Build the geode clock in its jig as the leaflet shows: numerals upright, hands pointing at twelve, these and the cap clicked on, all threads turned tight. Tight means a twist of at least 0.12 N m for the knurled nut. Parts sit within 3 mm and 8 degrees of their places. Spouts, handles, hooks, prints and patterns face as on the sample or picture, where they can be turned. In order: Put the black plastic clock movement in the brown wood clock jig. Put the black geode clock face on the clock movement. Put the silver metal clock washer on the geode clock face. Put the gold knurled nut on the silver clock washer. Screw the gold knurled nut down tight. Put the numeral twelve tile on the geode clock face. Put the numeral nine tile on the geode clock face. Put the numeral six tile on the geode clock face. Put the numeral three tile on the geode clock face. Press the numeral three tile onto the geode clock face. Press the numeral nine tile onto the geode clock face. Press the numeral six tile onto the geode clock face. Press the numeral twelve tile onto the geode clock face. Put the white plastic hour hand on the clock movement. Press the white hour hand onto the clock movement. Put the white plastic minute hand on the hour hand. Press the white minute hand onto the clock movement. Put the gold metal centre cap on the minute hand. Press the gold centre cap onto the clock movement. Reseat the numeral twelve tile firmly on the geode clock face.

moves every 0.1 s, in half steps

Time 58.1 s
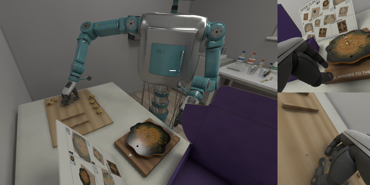C529 R400618420500600500458500409022t517521606i517572607m507543574e415522496 L546600365466593487535525590005t515468624i516439625m506456575e618584444

hold
hold
R500500500t499500500
Rt500505500i500495501
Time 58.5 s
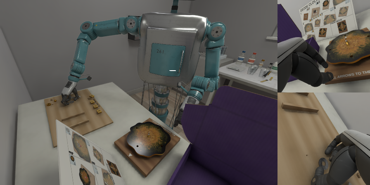C529 R399618420500600500458500409022t517521606i517572607m507543574e415522496 L546600365466593487535525590005t515468624i516439625m506456575e619584444

hold
Ri501495500
Ri501495500
Ri501495500
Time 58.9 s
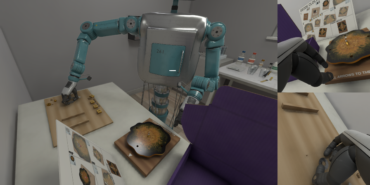C529 R399618420500600500458500409013t517526607i518566608m507543574e415522496 L546600365466593487535525590005t515468624i516439625m506456575e619584444

Rt500502500i500495500
Rt500503500i500495500
Rt501504500i501495500
Rt501504500i501495500
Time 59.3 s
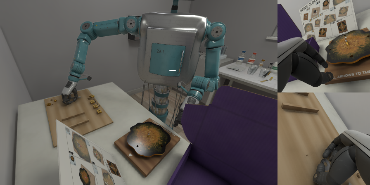C529 R399618420500600500458500409007t517529607i518560608m507543574e415522496 L546600365466593487535525590005t515468624i516439625m506456575e619584444

Rt501504500i501495500
Rt500504500i500495500
Rt500504500i500495500
Rt500504500i500495500
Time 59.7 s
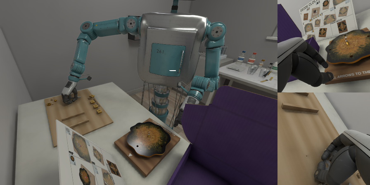C529 R399618420500600500458500409000t518534607i519554608m507543574e415522496 L546600365466593487535525590005t515468624i516439625m506456575e619584444

Rt500504500
hold
Rt500503500
Rt500504500i500499500
Rt500504500
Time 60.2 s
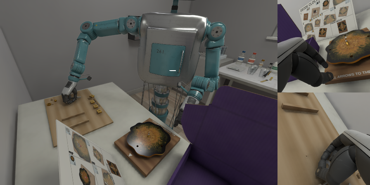C529 R399618420500600500458500409000t518538607i519552608m507543574e415522496 L546600365466593487535525590005t515468624i516439625m506456575e619584444

Rt500505500
Rt500502498i500497498m500500499
Rt501503498i501496498m500500497
hold
Rm500500497
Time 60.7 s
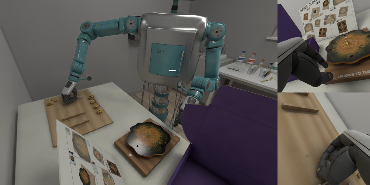C529 R399618420500600500458500409000t518540607i520551608m507543572e415522496 L546600365466593487535525590005t515468624i516439625m506456575e619584444

Rt500501499i500499499
Rt499493501i498508500m500500501
Rt499485500i498518500
Rt499485499i498519500m500500502
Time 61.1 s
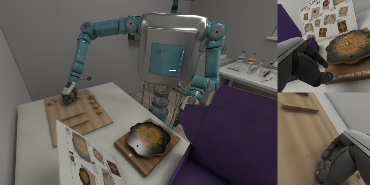C529 R399618420500600500458500409007t517531607i518562608m507543572e415522496 L546600365466593487535525590005t515468624i516439625m506456575e619584444

Rt499487499i498514500m500500502
Rt500491501i499507500
Rt500496500i499504500
Rt500498500i500503500
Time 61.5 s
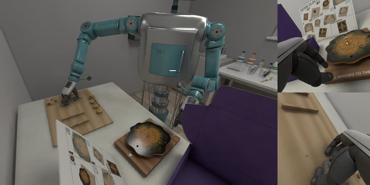C529 R400618420500600500458500409022t517521607i517573607m507543574e415522496 L546600365466593487535525590005t515468624i516439625m506456575e619584444

R500496500
R500488500
R500476500i500499500
R500464500
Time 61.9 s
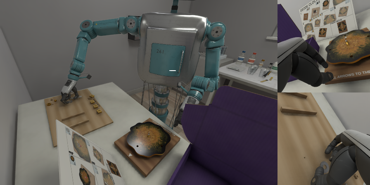C529 R400615420500600500458500409023t517521606i517574607m507543574e415520497 L546600365466593487535525590005t515468624i516439625m506456575e619584444

R500456500
R500458500
R499466503
R498478501
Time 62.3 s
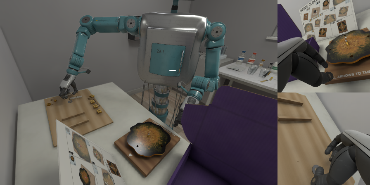C529 R399607420500600500458500409022t517521606i517573607m507543574e414514499 L546600365466593487535525590005t515468624i516439625m506456575e619584444

R500494500
R500508500
R500516500
R500516500
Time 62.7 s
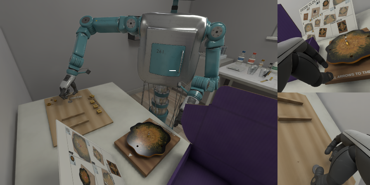C529 R399608420500600500458500409022t517521606i517573607m507543574e414514499 L546600365466593487535525590005t515468624i516439625m506456575e619584444

R500512500
hold
hold
hold
R500500500500494500500
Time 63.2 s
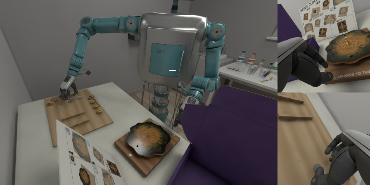C529 R399609420500600500458500409022t517521606i517573607m507543574e414515498 L546600365466593487535525590005t515468624i516439625m506456575e619584444

R500500500500490500500
R498500501500482500500
R498502504500472500500
R497502502500470500500
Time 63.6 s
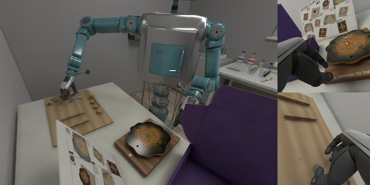C529 R399610421500600500470500405022t517521606i517573607m507543574e414515498 L546600365466593487535525590005t515468624i516439625m506456575e619584444

R497500499501472502500
R497500499501472502500
R497500499500470500500
R496500500500468500500
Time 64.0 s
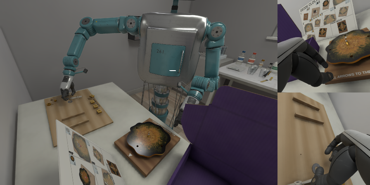C529 R398610421500600500491500400022t517521606i517573607m507543574e414516498 L546600365466593487535525590005t515468624i516439625m506456575e619584444

R498500501500466500500
R498502501500464500500
R497502499500454500500
R496502500500444500500
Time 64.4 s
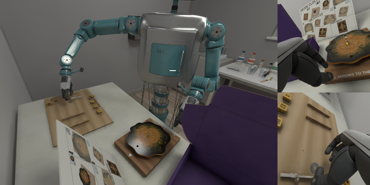C529 R398610421500600500519500402022t517521606i517573607m507543574e415520496 L546600365466593487535525590005t515468624i516439625m506456575e619584444

R496502500500438500500e503536472
R494504502500438500500
R494502502500440500500
R496504505500444500500
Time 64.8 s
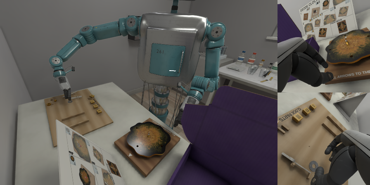C529 R396610421500600500559500420022t517521606i517573607m507543574e415529489 L546600365466593487535525590005t515468624i516439625m506456575e618584444

R497502502500452500500
R498502501501462502500
R498502501501474502500
R498502501503484501500
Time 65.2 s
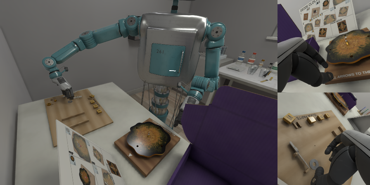C529 R396611421500600499580500440022t517521606i517573607m507543574e417534481 L546600365466593487535525590005t515468624i516439625m506456575e618584444

R498502501502492499500
R500500500
hold
hold
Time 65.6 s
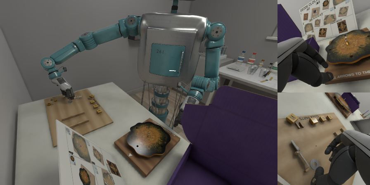C529 R396611421500600500582500443022t517521606i517573607m507543574e418535479 L546600365466593487535525590005t515468624i516439625m506456575e618584444

R498508501
R498518501501500502500
R500528500
R500532500
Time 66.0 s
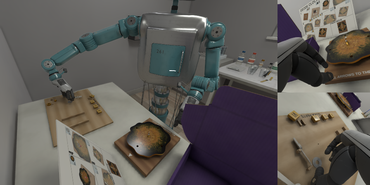C529 R396614422499600500582501443022t517521606i517573607m507543574e419537477 L546600365466593487535525590005t515468624i516439625m506456575e618584444

R500528500
R500520500
R500510500
hold
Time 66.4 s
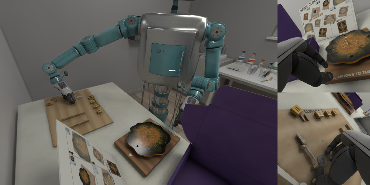C529 R396618421500600500582500443022t517521606i517572607m507543574e420540474 L546600365466593487535525590005t515468624i516439625m506456575e618584444

hold
hold
Ri500500501
hold
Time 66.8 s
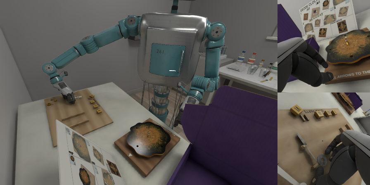C529 R396619421500600500582500443022t517521606i517572607m507543574e420540474 L546600365466593487535525590005t515468624i516439625m506456575e618584444

hold
hold
R498504501499500498500
R498504501497500495500i499501501
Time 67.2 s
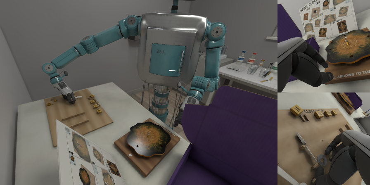C529 R396619421500600500582500443022t517521606i517572607m507543574e420540474 L546600365466593487535525590005t515468624i516439625m506456575e618584444

Ri499501502
hold
Rt500500501
hold
Rt500502500i500497500
R501504502500500500500t500505500i500495500
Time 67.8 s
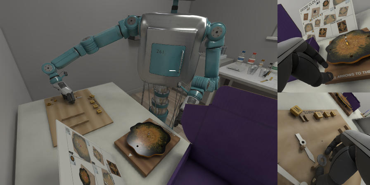C529 R396618421502600498582497443021t517521606i517572608m507543574e421541473 L546600365466593487535525590005t515468624i516439625m506456575e618584444

R503504501499500498500i501495500
Ri501495500
Ri501495500
Rt501502500i501495500
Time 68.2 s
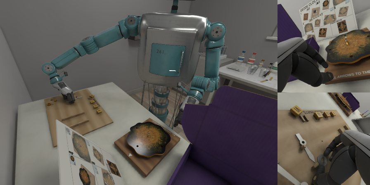C529 R396618422502600498582497443014t517526606i518566608m507543574e421541473 L546600365466593487535525590005t515468624i516439625m506456575e618584444

Rt501502500i500495500
Rt501503500i500495500
Ri500498500
Rt500501500i500498499
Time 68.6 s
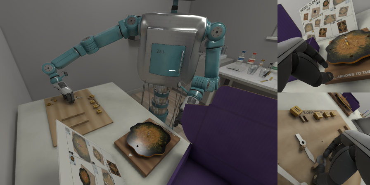C529 R396618421503600498582497443011t517527607i518562608m507543574e421541473 L546600365466593487535525590005t515468624i516439625m506456575e618584444

Rt500503499i501496498m500500497
Rt500502499
Rt500503499i501495498m500500497
Rm500500497
